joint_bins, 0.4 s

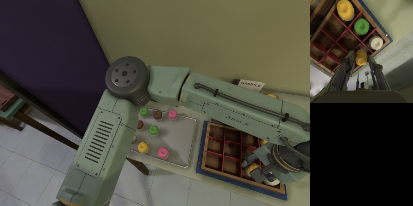R joints -5 106 89 107 -105 -87 -57, 536 -365 78, 1 1 -100, -71 -71 -1, 37. Torso joints 618. Base. Camera 381 -157 584, 50 27 -82, 31 -94 -12

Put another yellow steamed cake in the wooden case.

129 126 136 130 132 136 127 79 127 128 128 128
